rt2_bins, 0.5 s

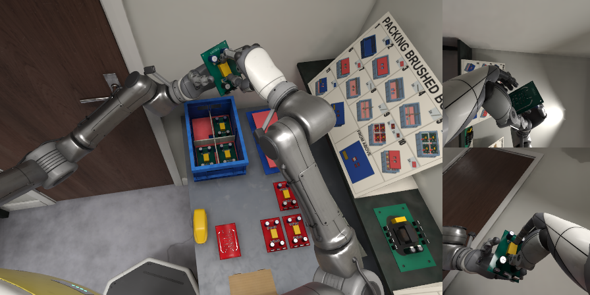R 637 -197 1307, 49 63 -60, 38 47 80, 15, tips 15 27 134, 17 69 135, 7 48 68, -11 46 61. L 647 -184 1292, -33 -66 68, -84 53 10, 79, tips 11 -4 134, 25 -99 135, 7 -100 135, -11 -101 132. Base. Camera 187 -297 1766, 47 12 -88, 25 -97 0

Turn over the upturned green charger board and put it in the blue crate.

0 127 125 131 128 128 128 255 128 128 128 128 128 128 128 128 128 128 128 128 133 143 111 130 127 128 55 128 128 128 127 128 128 127 129 128 128 129 128 128 128 128
